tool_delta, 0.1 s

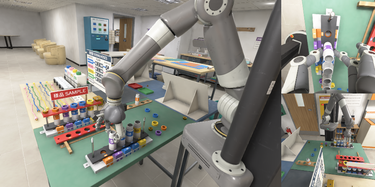R -94 446 561, -3 100 3, -65 -4 76, 28, tips 0 -26 175, 30 96 176, 0 25 177, -30 95 177. Base. Camera 1347, 3 37 93, 100 -8 0

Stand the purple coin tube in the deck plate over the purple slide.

R501500500500500500501t500498500i500500500m500501500r500500500 B500500500
